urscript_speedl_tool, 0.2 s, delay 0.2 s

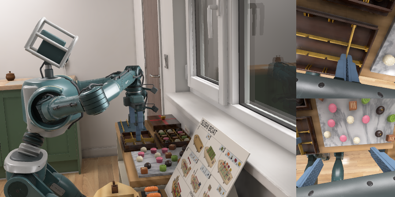R -67 381 1554, 1 100 -1, 30 -1 -95, 110. L -69 497 1734, -5 100 -1, 14 0 -99, 2. Base. Camera 544, -1 18 98, 100 5 0

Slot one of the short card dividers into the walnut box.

speedl(in_tool([0.000, 0.000, 0.000, 0.00, 0.00, 0.00]), a=5) # right
rq_move(0) # right
speedl(in_tool([0.000, 0.001, 0.022, 0.00, 0.08, 0.00]), a=5) # left
rq_move(255) # left
set_base([0.000, 0.000, 0.00])
